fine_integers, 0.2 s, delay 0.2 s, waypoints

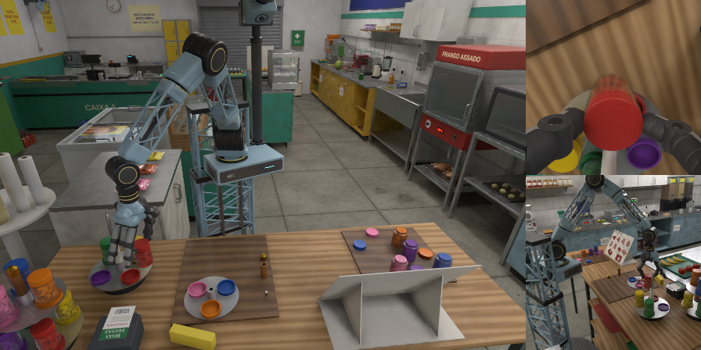R 417 -499 209, 0 1 -100, 67 -74 -1, 48, tips 0 -37 176, 30 94 176, 0 34 178, -30 105 172. Base. Camera 1375 -521 899, -79 42 -45, 47 88 0
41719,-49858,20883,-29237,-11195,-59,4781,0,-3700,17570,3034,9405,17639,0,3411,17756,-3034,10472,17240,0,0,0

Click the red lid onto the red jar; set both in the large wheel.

39393,-55399,21249,-29442,-10996,29,3260,0,-2265,17254,3034,9473,17649,0,1206,17145,-3034,10870,16929,11,0,8
